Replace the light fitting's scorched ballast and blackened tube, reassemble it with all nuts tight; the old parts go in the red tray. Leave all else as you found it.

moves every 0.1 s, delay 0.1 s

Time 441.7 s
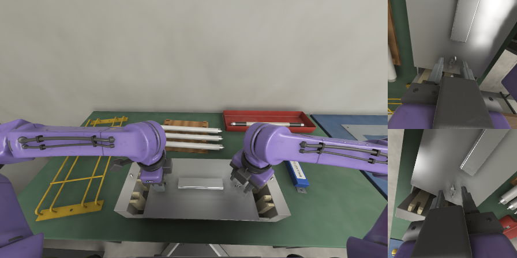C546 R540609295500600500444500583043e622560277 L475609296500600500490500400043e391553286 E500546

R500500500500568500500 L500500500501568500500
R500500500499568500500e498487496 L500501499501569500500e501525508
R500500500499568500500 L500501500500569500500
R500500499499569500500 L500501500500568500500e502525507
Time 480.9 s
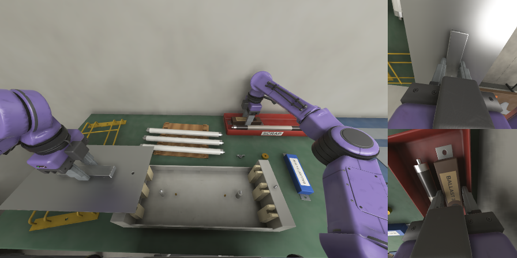C546 R571617382500600500502500600046e595567301 L425590296500600500498500400032e368569244 E500546

R502456496500498500500
R506453485500492500500e511482491
R511459473500485500513e525486484
R515474464500480500500e537496477
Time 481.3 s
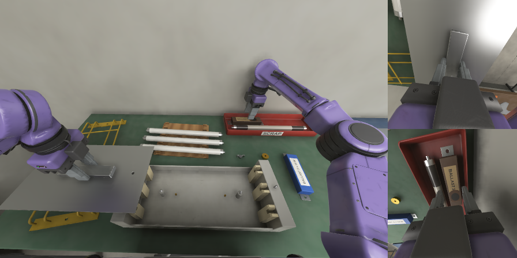C546 R572605380500600500499500600046e596562300 L425590296500600500498500400032e368569244 E500546

R517488460500477500500e540500473
R517500459500476500500e540506471
R517506458499475500500e537508470
R517508458499476500500e534512470
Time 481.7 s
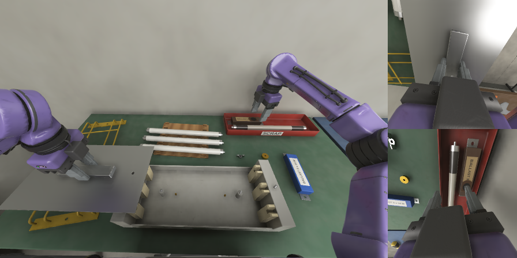C546 R577599366500600501470499596059e612562288 L425590296500600500498500400032e368569244 E500546

R518509458499476500500e532511467
R518510458499476500500e529512467
R518510458499475500500
R517510458499475500500
